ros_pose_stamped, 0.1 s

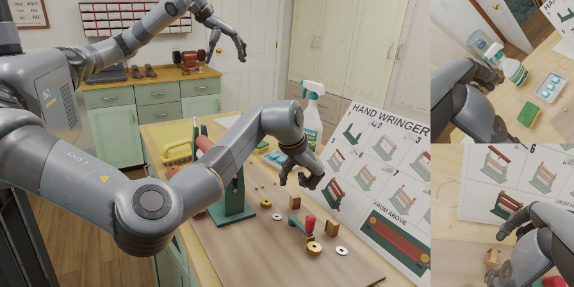R 679 -96 92, -18 26 -95, 96 -19 -23, 29, tips 17 15 123, 26 77 125, 6 44 75, -13 40 66. L 569 252 367, 0 0 -100, -100 0 0, 96, tips 17 13 122, 29 -106 123, 6 -107 125, -18 -107 121. Base. Camera 365 -676 503, 16 89 -42, 98 -18 -2
right_pose: {position: {x: 0.6792, y: -0.0960, z: 0.0919}, orientation: {x: -0.770, y: -0.618, z: -0.012, w: 0.157}}
right_gripper: {position: 0.0286}
right_thumb: {thumb_x: 0.0172, thumb_y: 0.0152, thumb_z: 0.1235}
right_index: {index_x: 0.0263, index_y: 0.0770, index_z: 0.1248}
right_middle: {middle_x: 0.0056, middle_y: 0.0438, middle_z: 0.0750}
right_ring: {ring_x: -0.0131, ring_y: 0.0401, ring_z: 0.0663}
left_pose: {position: {x: 0.5692, y: 0.2523, z: 0.3669}, orientation: {x: -0.707, y: 0.707, z: 0.000, w: 0.000}}
left_gripper: {position: 0.0960}
left_thumb: {thumb_x: 0.0169, thumb_y: 0.0127, thumb_z: 0.1219}
left_index: {index_x: 0.0291, index_y: -0.1060, index_z: 0.1235}
left_middle: {middle_x: 0.0056, middle_y: -0.1069, middle_z: 0.1246}
left_ring: {ring_x: -0.0180, ring_y: -0.1070, ring_z: 0.1210}
base: {forward: 0.0000, left: 0.0000, turn_left: 0.000}

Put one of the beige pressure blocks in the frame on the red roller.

right_pose: {position: {x: 0.6849, y: -0.0990, z: 0.0830}, orientation: {x: -0.774, y: -0.614, z: -0.011, w: 0.153}}
right_gripper: {position: 0.0285}
right_thumb: {thumb_x: 0.0171, thumb_y: 0.0155, thumb_z: 0.1230}
right_index: {index_x: 0.0264, index_y: 0.0767, index_z: 0.1251}
right_middle: {middle_x: 0.0056, middle_y: 0.0437, middle_z: 0.0745}
right_ring: {ring_x: -0.0131, ring_y: 0.0402, ring_z: 0.0662}
left_pose: {position: {x: 0.5688, y: 0.2524, z: 0.3670}, orientation: {x: -0.707, y: 0.707, z: 0.000, w: 0.000}}
